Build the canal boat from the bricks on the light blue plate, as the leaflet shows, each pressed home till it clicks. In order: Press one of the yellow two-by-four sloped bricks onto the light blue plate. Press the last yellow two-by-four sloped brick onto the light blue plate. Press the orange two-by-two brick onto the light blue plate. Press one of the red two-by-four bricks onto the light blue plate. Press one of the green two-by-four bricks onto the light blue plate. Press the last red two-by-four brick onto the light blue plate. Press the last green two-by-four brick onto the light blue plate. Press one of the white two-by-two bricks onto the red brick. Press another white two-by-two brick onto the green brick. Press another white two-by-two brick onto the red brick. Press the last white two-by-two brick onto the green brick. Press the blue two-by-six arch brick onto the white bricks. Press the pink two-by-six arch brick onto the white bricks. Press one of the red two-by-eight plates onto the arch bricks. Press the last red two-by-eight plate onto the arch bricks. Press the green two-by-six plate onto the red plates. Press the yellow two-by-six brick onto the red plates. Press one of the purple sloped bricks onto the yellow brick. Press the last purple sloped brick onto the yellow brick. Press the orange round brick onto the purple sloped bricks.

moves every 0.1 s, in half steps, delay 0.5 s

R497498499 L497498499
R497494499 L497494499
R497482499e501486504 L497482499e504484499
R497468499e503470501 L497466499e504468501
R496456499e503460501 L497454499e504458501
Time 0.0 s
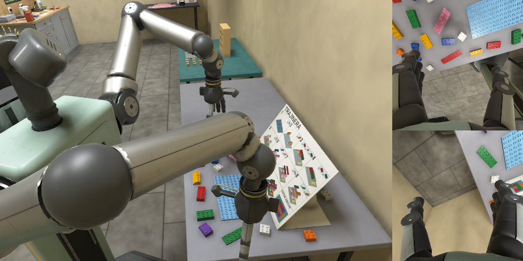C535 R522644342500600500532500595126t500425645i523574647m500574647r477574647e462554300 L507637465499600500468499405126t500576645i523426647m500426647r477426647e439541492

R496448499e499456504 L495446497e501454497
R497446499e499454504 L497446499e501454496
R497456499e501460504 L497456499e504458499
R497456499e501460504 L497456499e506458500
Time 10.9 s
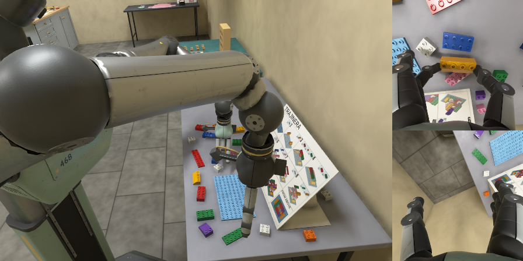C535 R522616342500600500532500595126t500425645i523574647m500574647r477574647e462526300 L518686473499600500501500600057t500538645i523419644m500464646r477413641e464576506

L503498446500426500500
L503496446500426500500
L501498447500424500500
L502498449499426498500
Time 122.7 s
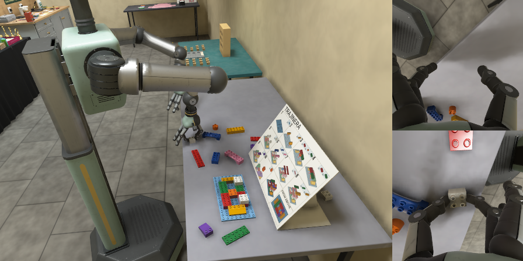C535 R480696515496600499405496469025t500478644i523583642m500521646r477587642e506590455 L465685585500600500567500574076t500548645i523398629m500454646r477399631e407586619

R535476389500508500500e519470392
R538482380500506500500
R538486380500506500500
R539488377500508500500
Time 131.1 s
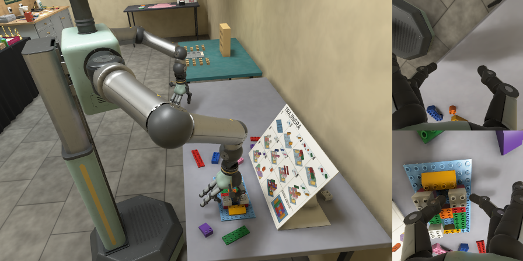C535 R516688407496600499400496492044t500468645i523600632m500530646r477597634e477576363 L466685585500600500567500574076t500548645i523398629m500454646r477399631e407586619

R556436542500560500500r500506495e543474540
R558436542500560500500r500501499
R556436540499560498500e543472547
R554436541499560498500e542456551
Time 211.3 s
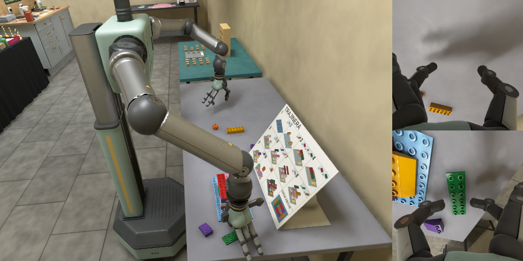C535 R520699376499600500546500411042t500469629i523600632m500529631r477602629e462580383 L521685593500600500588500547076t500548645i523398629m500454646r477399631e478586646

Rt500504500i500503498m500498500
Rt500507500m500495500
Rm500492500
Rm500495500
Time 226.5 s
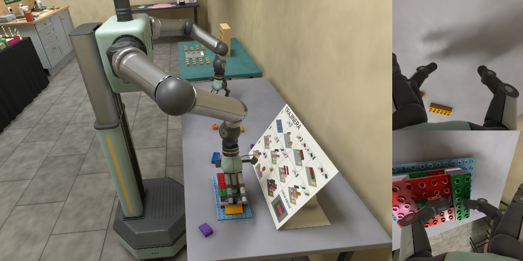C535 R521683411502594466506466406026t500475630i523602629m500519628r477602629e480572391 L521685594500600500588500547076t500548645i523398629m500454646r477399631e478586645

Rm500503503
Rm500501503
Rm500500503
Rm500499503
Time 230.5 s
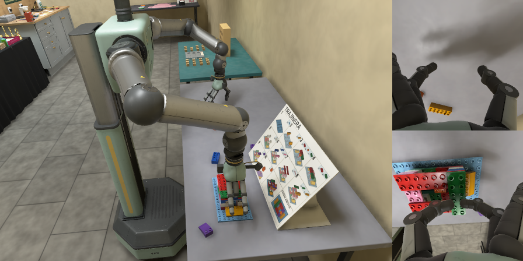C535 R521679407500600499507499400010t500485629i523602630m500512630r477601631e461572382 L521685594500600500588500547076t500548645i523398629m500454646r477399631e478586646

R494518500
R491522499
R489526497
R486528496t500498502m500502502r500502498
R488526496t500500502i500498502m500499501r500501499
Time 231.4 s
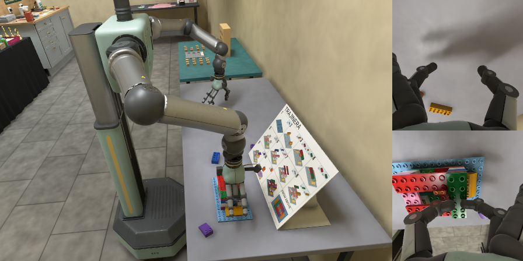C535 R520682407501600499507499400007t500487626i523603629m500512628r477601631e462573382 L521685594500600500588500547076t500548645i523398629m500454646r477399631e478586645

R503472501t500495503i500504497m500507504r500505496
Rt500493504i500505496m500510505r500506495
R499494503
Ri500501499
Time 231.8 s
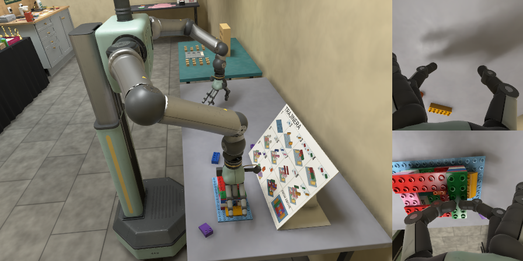C535 R520683407500600499507499400000t500490625i523598633m500506626r477597634e461573382 L521685594500600500588500547076t500548645i523398629m500454646r477399631e478586645

Rr500503497
hold
R498496501r500504496
R498482501500502500500
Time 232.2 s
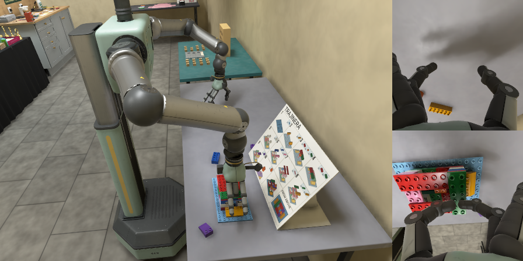C535 R521679406500600499507499400008t500486628i523602630m500512629r477602630e461572382 L521685593500600500588500547076t500548645i523398629m500454646r477399631e478586646

R499466503500504500500
R499462503500508500500
R498468501500510500500
R498480501
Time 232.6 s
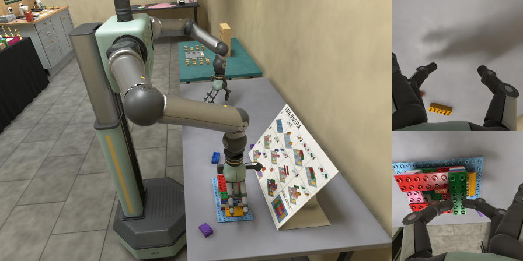C535 R521679406500600499507499400014t500483629i523602629m500515631r477600631e461572382 L521685594500600500588500547076t500548645i523398629m500454646r477399631e478586646

R498492501500502500500
hold
hold
hold
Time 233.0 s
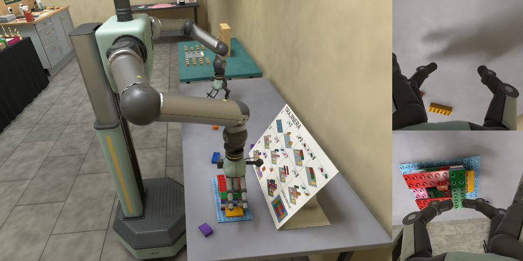C535 R521672407500600500501500400014t500483629i523602629m500515631r477600632e459571381 L521685594500600500588500547076t500548645i523398629m500454646r477399631e478586646

hold
Rt500499501m500501501
Rt500489510m500511510
Rt500470518m500532517
Rt500452516m500549515
Rt500455507m500545505
Rm500529499
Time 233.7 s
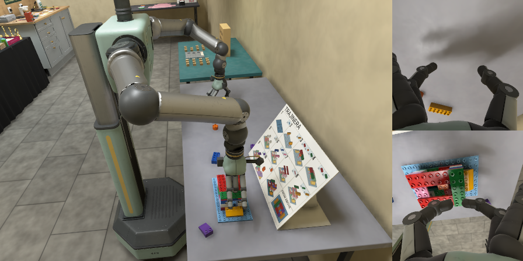C535 R521671406500600500501500400014t500483629i523602629m500515631r477600632e458571381 L521685594500600500588500547076t500548645i523398629m500454646r477399631e478586646

Rt500482496m500513497
Rm500505499
hold
hold
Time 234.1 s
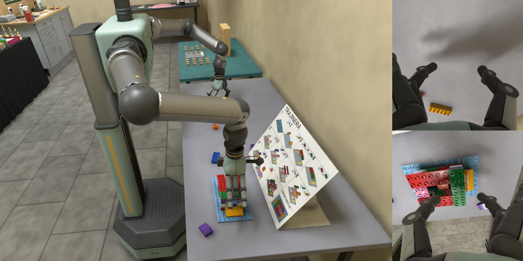C535 R521671406500600500501500400101t500442649i523602629m500561649r477600632e458571381 L521685594500600500588500547076t500548645i523398629m500454646r477399631e478586646

R501498527t500502500m500497500r500503497
R504500558t500506500m500493500e539490515 Le503500497
R511502589497498499500t500509500m500491500e558486523
R516502611497496499500t500510500m500490500
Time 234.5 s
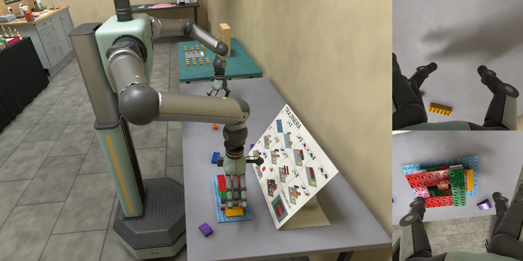C535 R521671406500600500501500400126t500426645i523602629m500574647r477600632e458571381 L521685594500600500588500547076t500548645i523398629m500454646r477399631e478586646

R516502623500496500500t500509500m500490500
R514504624500496500500t500508500m500490500
R514506624t500506499m500490499
R513508622500496500500t500506499m500489499e593498576
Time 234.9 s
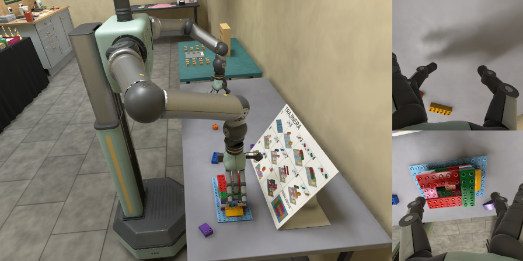C535 R522672417501600499501499400118t500431645i523602629m500567647r477599632e465569384 L521685593500600500588500547076t500548645i523398629m500454646r477399631e478586645

R515510621500496500500t500506500m500489500
R517512625500496500500t500507500m500489500
R513514622t500508500m500489500
R515514621499496498500t500509500m500489500
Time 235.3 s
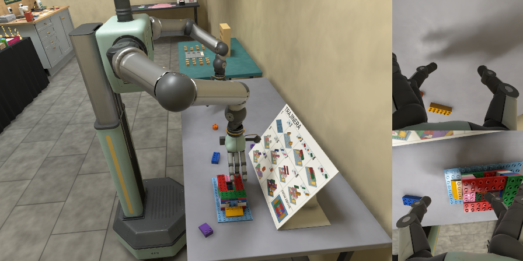C535 R526673444501600498504498400096t500441646i523602629m500555647r477599632e484569395 L521685594500600500588500547076t500548645i523398629m500454646r477399631e478586646

R515514621497496499500t500509500m500490500
R515514620t500509500m500495500e554516617
R515514620500496500500t500509500m500496500e544516618
R515512621t500509500e534518620
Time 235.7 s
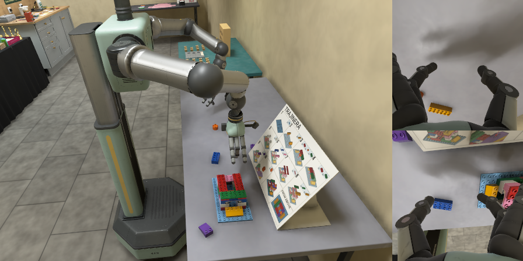C535 R530676471500600498506498400076t500448645i523602629m500541646r477599632e502571414 L521685594500600500588500547076t500548645i523398629m500454646r477399631e478585645

R515512620499496498500t500509500
R515514620499496498500t500503499m500494499
R515516607t500511498i500497503m500481496r500501499
R512518593499498498500t500502500i500500499m500501500r500504497
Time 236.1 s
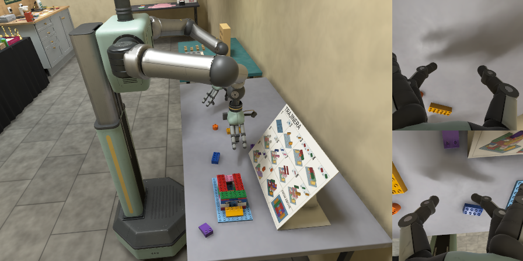C535 R534680502500600496510496401056t500459645i523602629m500532647r477599632e514574439 L521685594500600500588500547076t500548645i523398629m500454646r477399631e478586646

R506524563t500502500m500506501r500503498
R502526531502498499500r500504496
R501516508i500502498
Ri500502498r500503497
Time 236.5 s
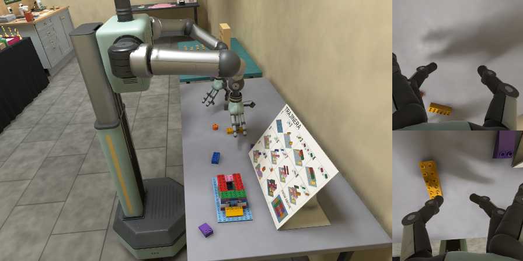C535 R538683524500600495511495401042t500465645i523602630m500525645r477599633e517579465 L521685594500600500588500547076t500548645i523398629m500454646r477399631e478586646

hold
hold
Ri500502498
Ri500505496
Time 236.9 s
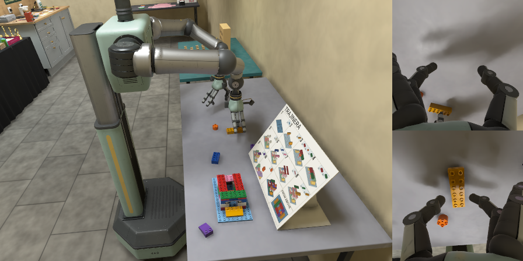C535 R539688534501600495513495401045t500467645i523599633m500530646r477599632e516582476 L521685594500600500588500547076t500548645i523398629m500454646r477399631e478586646

R498498494
Ri500506494
R498500494i500503497
Ri500503497
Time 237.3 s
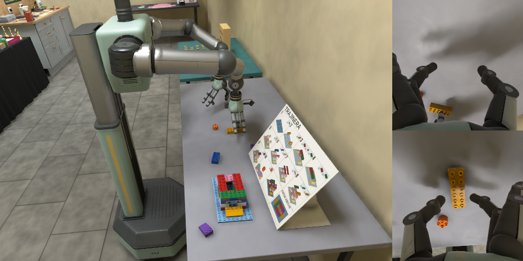C535 R539688534501600495513495401046t500467645i523597634m500531646r477600631e516582476 L521685594500600500588500547076t500548645i523398629m500454646r477399631e478586646

R497498499
hold
R499508498
R501526496
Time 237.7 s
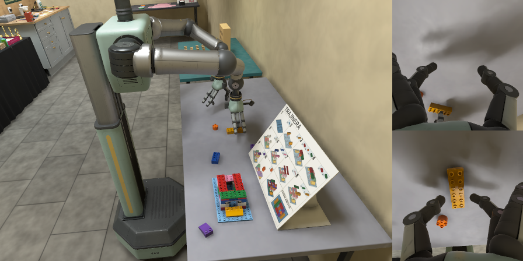C535 R539688533501600495513495401046t500467645i523600632m500531646r477600631e516582475 L521685594500600500588500547076t500548645i523398629m500454646r477399631e478586646

R499536496t500503500i500502498m500497500r500502498
R499534498t500507500m500493500
R499522498t500510500m500490500
R499508498t500511500m500489500
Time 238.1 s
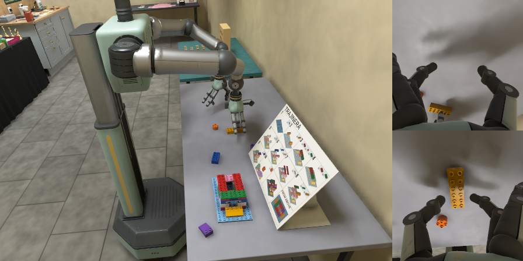C535 R539689533501600495513495401046t500467645i523600631m500531646r477600631e516583475 L521685594500600500588500547076t500548645i523398629m500454646r477399631e478586646

Rt500503499m500496499
Rt500511497i500501499m500483494r500501499
Rt500520492i500498502m500469485r500498502
Rt500526489i500495504m500463480r500495504
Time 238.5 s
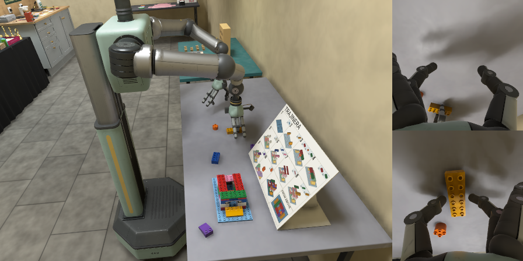C535 R539696533501600495513495401035t500472645i523600632m500525646r477600632e515587477 L521685594500600500588500547076t500548645i523398629m500454646r477399631e478586646

Ri500494505m500464481r500494505
R498490494500506500500t500527488i500494504m500463480r500494504
R496474487500512500500i500495504r500495504
R492466469500526500500t500526489i500495503r500495503
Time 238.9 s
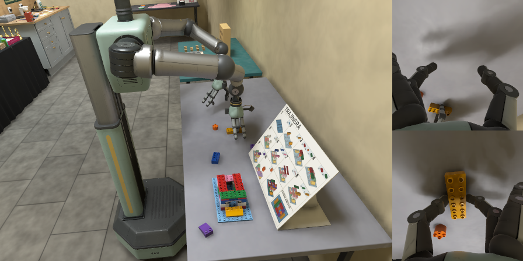C535 R539696533501600495513495401026t500476644i523598633m500520646r477598633e515587477 L521685594500600500588500547076t500548645i523398629m500454646r477399631e478586646

R490470444500546500500i500495503r500495503
R487478429502560499500
R484480421500568500500i500496502r500496502
R484482421500570500500i500496502r500496502
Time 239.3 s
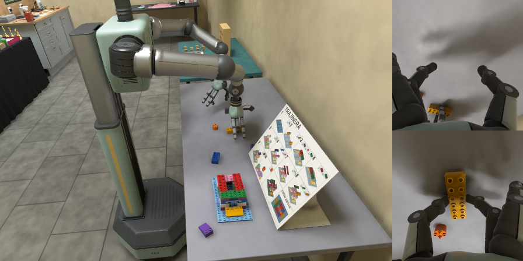C535 R539694532501600495508495400025t500477644i523591638m500520645r477591638e515586475 L521685594500600500588500547076t500548645i523398629m500454646r477399631e478586646

R484482421500570500500i500496502r500496502e493486422
R484482419500570500500i500496502r500496502e489480423
R482482422500570500500e485484425
R482484422501570502500i500496502r500496502e482492426
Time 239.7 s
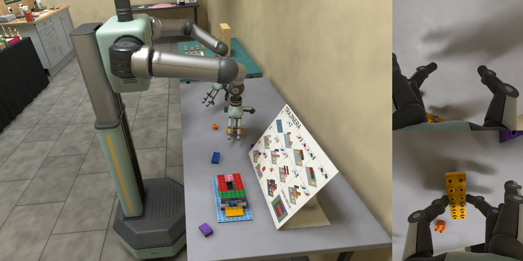C535 R536689518499600496467496406025t500477644i523586641m500520645r477586641e516585458 L521685594500600500588500547076t500548645i523398629m500454646r477399631e478586646

R484482421501570502500e477484425
R486480420500570500500e474478429
R484482421500570500500
R482484420500570500500
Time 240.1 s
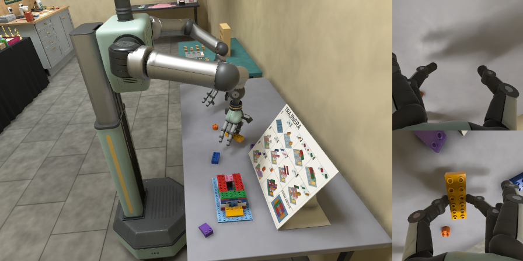C535 R533685501498600497424496435025t500477644i523581644m500520645r477581644e514582441 L521685594500600500588500547076t500548645i523398629m500454646r477399631e478585646

R483482423500570500500
R482482422498570501500
R484482421498570501500
R485482423500570500500
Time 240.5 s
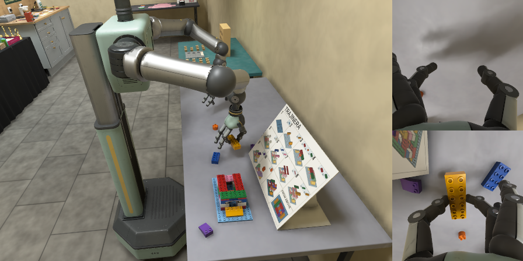C535 R530682484496600499402496483025t500477644i523579645m500520645r477579645e507579423 L521685594500600500588500547076t500548645i523398629m500454646r477399631e478586646

R483482423500570500500
R482482422500570500500e444488447
R484482421498570501500
R485482423498568501500
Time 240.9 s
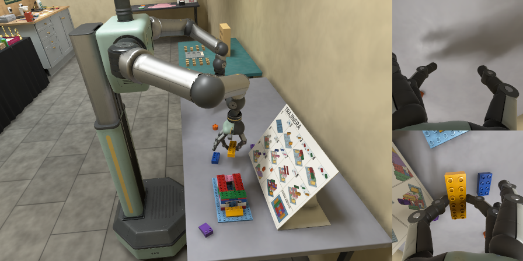C535 R527678467497600501406497535025t500477644i523579645m500520645r477579645e497578407 L521685594500600500588500547076t500548645i523398629m500454646r477399631e478586646

R483484423500570500500
R484488427500566500500
R485494435498558501500
R487502449498544501500
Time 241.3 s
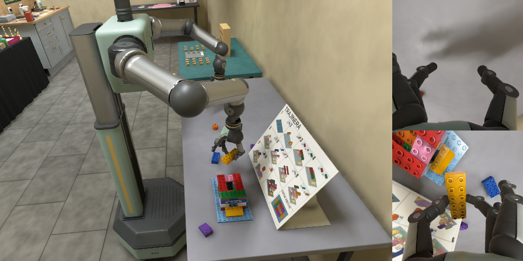C535 R523674450498600502437497578025t500477644i523579645m500520645r477579645e483576395 L521685594500600500588500547076t500548645i523398629m500454646r477399631e478585646

R492516471500526500500
R498518488500512500500
hold
R498500501
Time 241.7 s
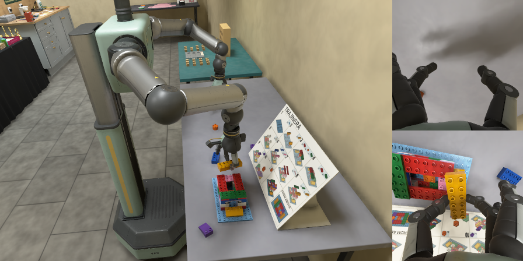C535 R520672434499600503482497598025t500477644i523579645m500520645r477579645e470575386 L521685594500600500588500547076t500548645i523398629m500454646r477399631e478586646

R496498501499500498500
hold
hold
R499504503
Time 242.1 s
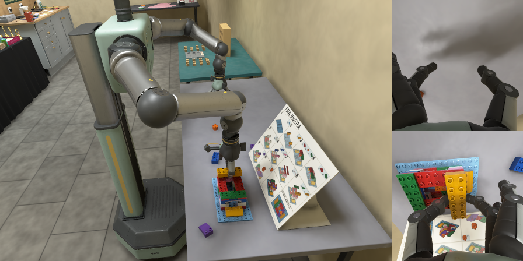C535 R520675430499600503494497600025t500477644i523579645m500520645r477579645e468576385 L521685594500600500588500547076t500548645i523398629m500454646r477399631e478586645

R497510503
R497510503
R498504501
R498500501
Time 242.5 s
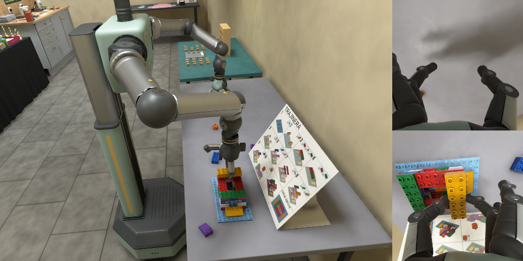C535 R519675430499600503495497600025t500477644i523579645m500520645r477579645e467576385 L521685594500600500588500547076t500548645i523398629m500454646r477399631e478586646

hold
hold
hold
hold
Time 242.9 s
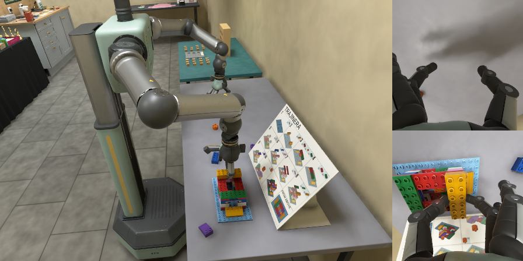C535 R519677430499600503494497600025t500477644i523579645m500520645r477579645e468577385 L521685594500600500588500547076t500548645i523398629m500454646r477399631e478586646

R499498503
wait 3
R498500501
R498504501
R498506501
R498506501
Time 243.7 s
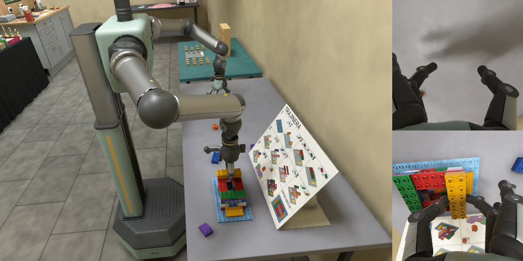C535 R519677430499600503494497600025t500477644i523579645m500520645r477579645e468577385 L521685594500600500588500547076t500548645i523398629m500454646r477399631e478586646

R496510501
R494520500
R489530499i500499500m500463481r500499500
R487538498
R486536496
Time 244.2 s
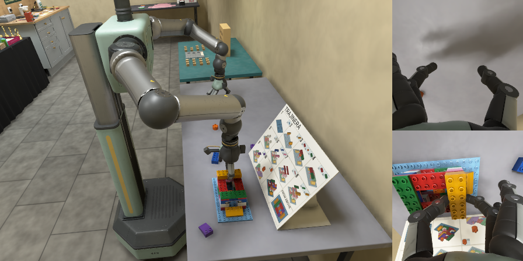C535 R519678430499600503494497600025t500477644i523579645m500520645r477579645e468577385 L521685594500600500588500547076t500548645i523398629m500454646r477399631e478585646

hold
hold
hold
hold
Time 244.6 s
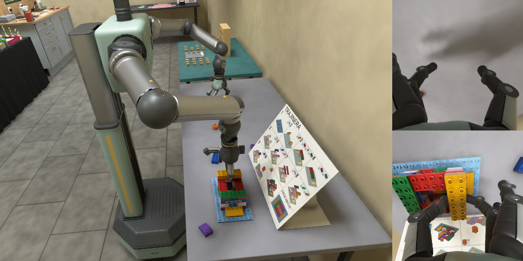C535 R519680430501600503494497600024t500477644i523578645m500520645r477578645e468578385 L521685594500600500588500547076t500548645i523398629m500454646r477399631e478586645

R496504499t500518493m500473488
R497502499t500506498m500490497
Rt500499500m500500499
R498500501m500499500
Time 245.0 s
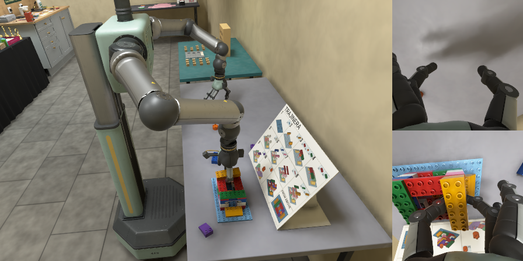C535 R518683430500600503494497600019t500480643i523578645m500517644r477578645e468579385 L521685594500600500588500547076t500548645i523398629m500454646r477399631e478586645

Rm500500499
Rt500499500m500501500
Rt500498500m500503500
Rt500493500i500506497m500508501r500506497
Rt500488501i500514493m500514502r500514493
